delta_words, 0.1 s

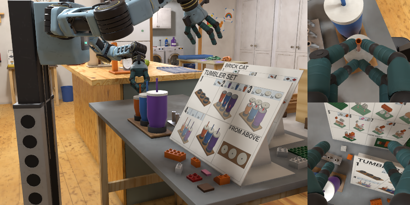R 192 9 1158, 47 80 38, 62 0 -78, 84, tips 19 -50 131, 19 51 131, -19 50 131, -19 -50 131. L -65 230 1383, 6 76 -65, -100 2 -7, 3, tips 18 9 130, 19 -10 131, -19 -6 130, -19 6 130. Base. Camera 386, 0 21 98, 100 1 0

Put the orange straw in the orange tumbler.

R right 0 open 1t500500500i500500500m500501500r500499500 L right 0 tipaway 0 open 1t500501500i500498500m500498500r500501500 B500500500
